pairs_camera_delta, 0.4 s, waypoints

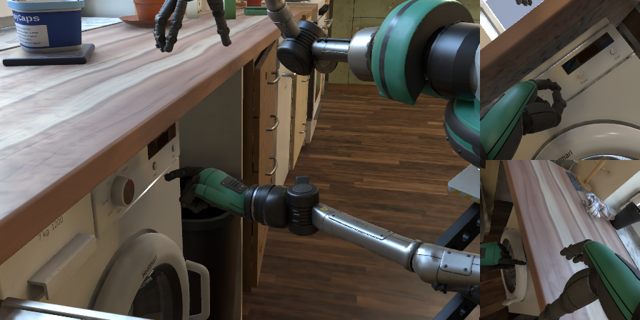R -75 -208 902, 0 93 36, -85 19 -49, 96, tips 15 -12 123, 21 106 124, 4 106 125, -13 107 122, -28 104 102. L -94 85 895, -69 50 52, 60 80 2, 0, tips 33 -78 94, 29 -110 121, 6 -40 64, -10 -38 58, -22 -38 55. Camera 1120, 0 -93 -36

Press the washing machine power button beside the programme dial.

R: position x=+0 y=+0 z=+0 rotation rx=-0.1 ry=+0.0 rz=+0.0 | L: position x=-7 y=-15 z=+50 rotation rx=+0.0 ry=+0.6 rz=+0.3 thumb thumb_x=+0 thumb_y=+0 thumb_z=+0 index index_x=+0 index_y=+0 index_z=+0 middle middle_x=+0 middle_y=+0 middle_z=+0 ring ring_x=+0 ring_y=+0 ring_z=+0 little little_x=+0 little_y=+0 little_z=+0
